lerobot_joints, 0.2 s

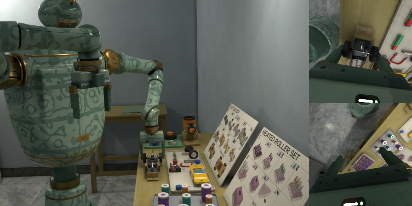R joints 118 38 -101 116 -104 104 -137, 387 -138 386, 0 0 -100, 0 100 0, 110. L joints 31 85 -88 129 54 -60 28, 186 372 50, 1 0 -100, 78 63 1, 91. Torso joints 405. Base. Camera 1130 -748 569, -62 76 -17, 78 63 -4
{"right_j1.pos": 117.8, "right_j2.pos": 37.9, "right_j3.pos": -100.6, "right_j4.pos": 116.1, "right_j5.pos": -103.8, "right_j6.pos": 103.8, "right_j7.pos": -136.8, "right_grip.pos": 100, "left_j1.pos": 31.5, "left_j2.pos": 85.0, "left_j3.pos": -88.0, "left_j4.pos": 129.0, "left_j5.pos": 54.3, "left_j6.pos": -59.9, "left_j7.pos": 28.5, "left_grip.pos": 83, "t1.pos": 405.2, "forward.pos": 0.0, "left.pos": 0.0, "turn_left.pos": 0.0}

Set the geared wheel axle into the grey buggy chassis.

{"right_j1.pos": 117.8, "right_j2.pos": 37.9, "right_j3.pos": -100.6, "right_j4.pos": 116.1, "right_j5.pos": -103.8, "right_j6.pos": 103.8, "right_j7.pos": -136.8, "right_grip.pos": 100, "left_j1.pos": 31.1, "left_j2.pos": 84.3, "left_j3.pos": -88.1, "left_j4.pos": 128.2, "left_j5.pos": 53.7, "left_j6.pos": -59.5, "left_j7.pos": 28.6, "left_grip.pos": 79, "t1.pos": 405.2, "forward.pos": 0.1, "left.pos": -0.1, "turn_left.pos": 0.0}
